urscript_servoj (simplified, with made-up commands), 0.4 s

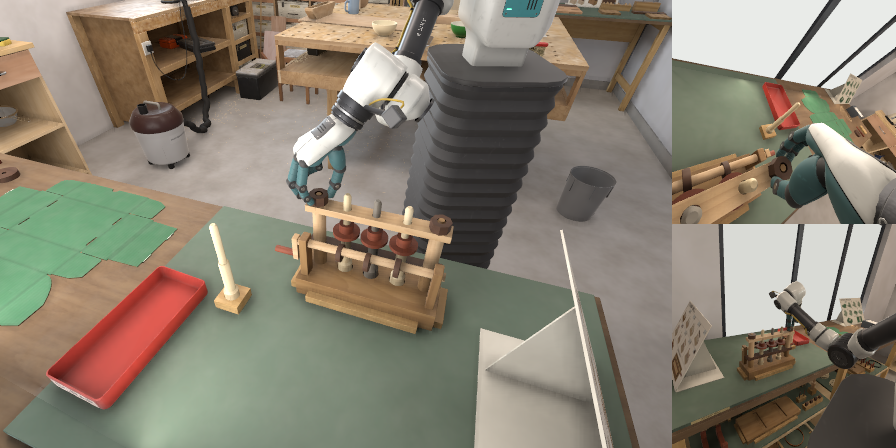R joints 30 21 87 -14 -99 56, 507 -462 231, -1 0 -100, 37 -93 0, 26, tips 15 27 124, 24 68 125, 6 69 125, -9 41 58, -21 41 53. Torso joints 447. Base. Camera 1037 -431 607, -76 0 -65, -1 100 1
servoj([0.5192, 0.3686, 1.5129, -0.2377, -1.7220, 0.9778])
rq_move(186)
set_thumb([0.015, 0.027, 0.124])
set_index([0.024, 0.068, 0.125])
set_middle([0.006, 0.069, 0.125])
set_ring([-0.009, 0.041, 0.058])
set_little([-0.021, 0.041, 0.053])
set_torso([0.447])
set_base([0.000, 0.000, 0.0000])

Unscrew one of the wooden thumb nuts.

servoj([0.3119, 0.7184, 1.7232, 0.5423, -1.3825, 0.3254])
rq_move(226)
set_thumb([0.017, 0.048, 0.117])
set_index([0.022, 0.058, 0.123])
set_middle([0.006, 0.057, 0.121])
set_ring([-0.010, 0.041, 0.057])
set_little([-0.021, 0.041, 0.052])
set_base([0.000, 0.000, -0.0004])
